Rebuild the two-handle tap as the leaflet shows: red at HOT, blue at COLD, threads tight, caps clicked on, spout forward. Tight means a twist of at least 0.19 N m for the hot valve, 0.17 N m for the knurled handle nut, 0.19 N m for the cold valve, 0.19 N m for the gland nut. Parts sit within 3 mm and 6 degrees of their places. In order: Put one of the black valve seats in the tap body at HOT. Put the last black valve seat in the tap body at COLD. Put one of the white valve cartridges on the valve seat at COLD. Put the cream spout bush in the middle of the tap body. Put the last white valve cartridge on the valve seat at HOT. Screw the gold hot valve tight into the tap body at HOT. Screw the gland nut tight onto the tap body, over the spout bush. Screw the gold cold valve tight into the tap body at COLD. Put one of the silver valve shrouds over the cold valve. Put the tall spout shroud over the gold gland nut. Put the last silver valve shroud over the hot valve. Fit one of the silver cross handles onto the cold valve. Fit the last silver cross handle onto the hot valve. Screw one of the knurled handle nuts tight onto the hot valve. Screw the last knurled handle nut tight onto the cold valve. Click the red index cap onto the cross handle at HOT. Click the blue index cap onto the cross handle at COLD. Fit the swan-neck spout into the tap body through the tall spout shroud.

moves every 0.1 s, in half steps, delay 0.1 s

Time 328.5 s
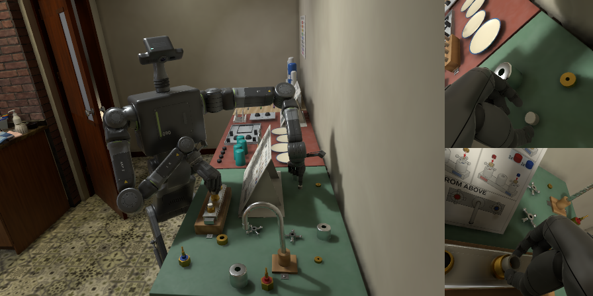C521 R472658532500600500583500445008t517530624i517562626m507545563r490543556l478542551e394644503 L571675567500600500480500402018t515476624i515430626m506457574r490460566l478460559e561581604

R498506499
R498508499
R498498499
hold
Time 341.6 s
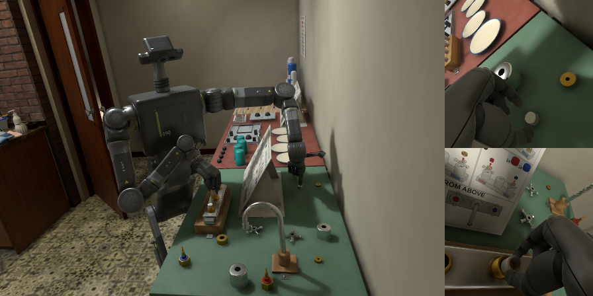C521 R472656532500600500583500445009t516529624i516561626m507545563r490543556l478542551e395645504 L571675567500600500480500402018t515476624i515430626m506457574r490460566l478460559e561581604

R496498502
R497498503
hold
R501496498
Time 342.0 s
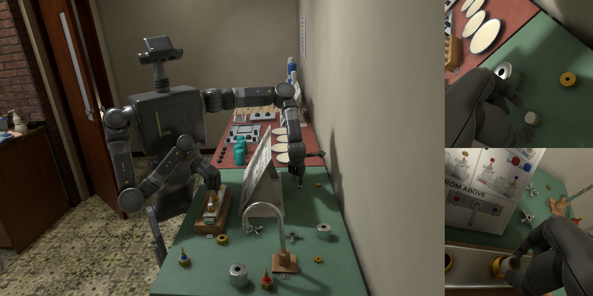C521 R472656532500600500583500445009t516529624i516561626m507545563r490543556l478542551e395645504 L571675567500600500480500402018t515476624i515430626m506457574r490460566l478460559e561581604

R501498498
hold
R497502500
R497502500
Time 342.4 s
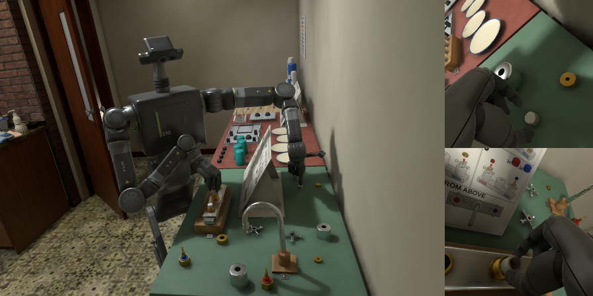C521 R473656532500600500583500445009t516529625i516561626m507545563r490543556l478542551e396645504 L571675567500600500480500402018t515476624i515430626m506457574r490460566l478460559e561581604

R498502499
R498502499
R498502499
R497502500
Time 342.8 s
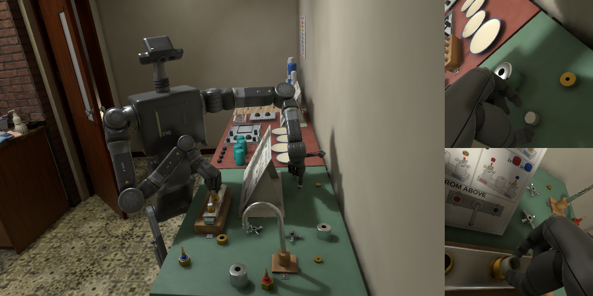C521 R473656532500600500583500445009t516529625i516561626m507545563r490543556l478542551e395645504 L571675567500600500480500402018t515476624i515430626m506457574r490460566l478460559e561581604

R497502500
R498502499
R498504499
hold
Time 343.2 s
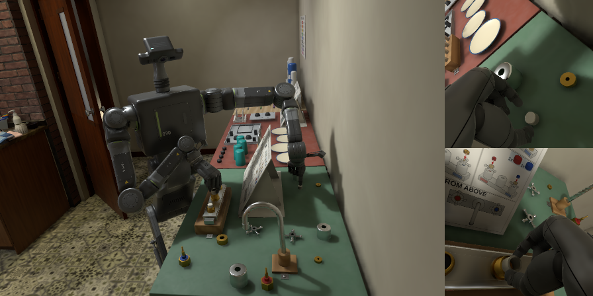C521 R473657532500600500583500445009t516529625i516561626m507545563r490543556l478542551e395645504 L571675567500600500480500402018t515476624i515430626m506457574r490460566l478460559e561581604

R497502500
R498502499
R498504499
hold
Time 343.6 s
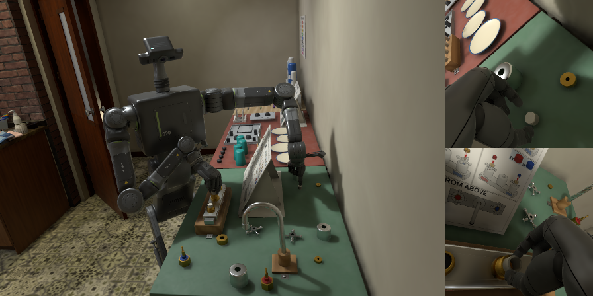C521 R473658532500600500583500445009t516529625i516561626m507545563r490543556l478542551e394645504 L571675567500600500480500402018t515476624i515430626m506457574r490460566l478460559e561581604

R497504500
hold
R497506500
R497504500
R497504500500500500500
R497502500
R497502500498500499500
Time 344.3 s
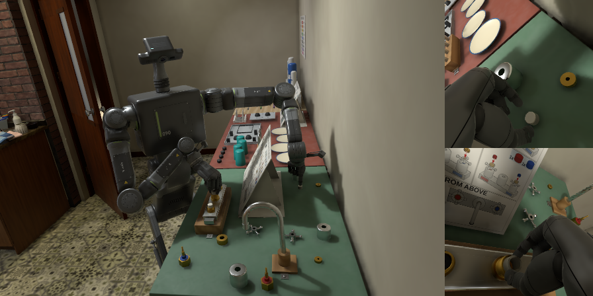C521 R473658532501600500583499445009t516529625i516561626m507545563r490543556l478542551e394645504 L571675567500600500480500402018t515476624i515430626m506457574r490460566l478460559e561581604

R498498499500500500500
hold
hold
hold
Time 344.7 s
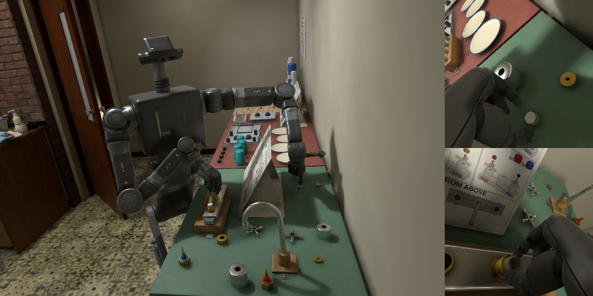C521 R473658532501600499583499444009t516529625i516561626m507545563r490543556l478542551e394645504 L571675567500600500480500402018t515476624i515430626m506457574r490460566l478460559e561581604

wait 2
R498502499
R498506499
R497510500
R498498499
hold
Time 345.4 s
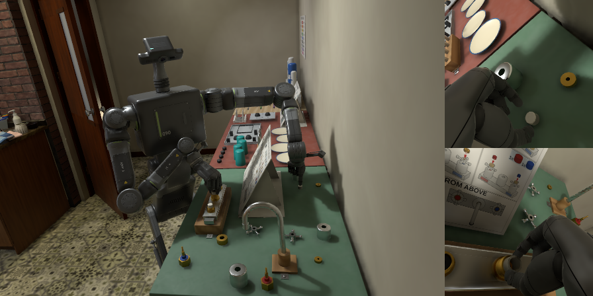C521 R473658532502600499583498445009t516529625i516561626m507545563r490543556l478542551e394646504 L571675567500600500480500402018t515476624i515430626m506457574r490460566l478460559e561581604

hold
hold
hold
hold
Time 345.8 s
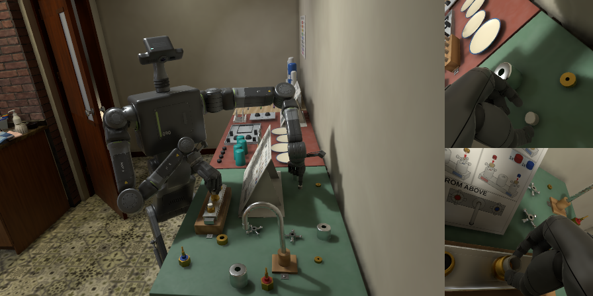C521 R473658532501600499583499445009t516529625i516561626m507545563r490543556l478542551e394646504 L571675567500600500480500402018t515476624i515430626m506457574r490460566l478460559e561581604

Rt501515496i502485495
Rt499500500i500499500
Rt500499500i500501500
Rt500499500i500501500
Rt501499500i500502500
